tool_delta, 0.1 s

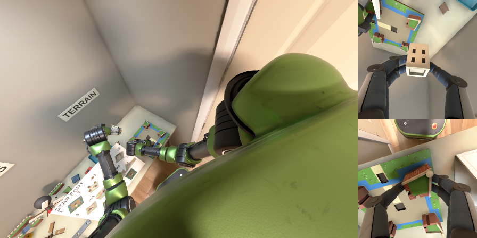R -234 941 251, -1 100 -1, -67 -1 -74, 45, tips 0 -31 145, 12 31 147, -12 31 147. L -416 712 319, 13 87 47, -97 2 24, 35, tips 0 26 145, 12 -26 146, -12 -26 146. Base. Camera 1809, 0 87 49, 100 0 0

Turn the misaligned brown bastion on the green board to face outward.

R501500508500500500485t500511498i500491498m500490498 L500500500500500500485t500489497i500510497m500511497
